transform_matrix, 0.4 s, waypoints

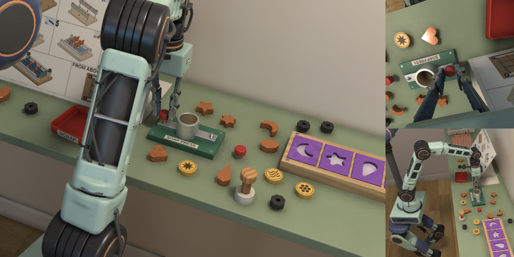R 501 148 995, 0 0 -100, -17 98 0, 27. Camera -412 -400 1794, 70 36 -62, 51 -85 9
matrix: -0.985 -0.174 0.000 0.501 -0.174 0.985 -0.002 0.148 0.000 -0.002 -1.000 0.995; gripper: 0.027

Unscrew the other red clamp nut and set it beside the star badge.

matrix: -0.909 -0.418 0.001 0.501 -0.418 0.909 -0.003 0.150 0.000 -0.003 -1.000 0.996; gripper: 0.000
